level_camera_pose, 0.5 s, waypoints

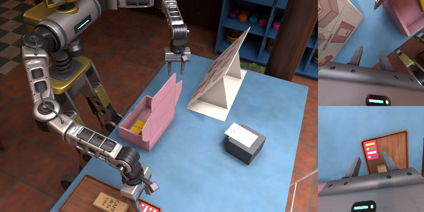R -40 942 500, 21 97 -11, -43 -1 -90, 62. L 89 861 1099, 0 100 0, -100 0 -7, 46. Base. Camera 1023, 1 70 71, 100 -1 0
R490735375521597489457499410062 L522715525500600500400500493046 B500500500

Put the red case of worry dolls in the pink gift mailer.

R490749375521597489456499410062
